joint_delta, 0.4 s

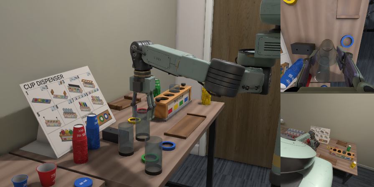R joints -88 100 79 117 76 95 62, 601 198 124, 0 0 -100, -100 4 0, 55. Torso joints 617. Base. Camera 125 1189 507, 42 -87 -26, -90 -44 -1

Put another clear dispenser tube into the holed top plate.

R616567456511428512356491 B500500500
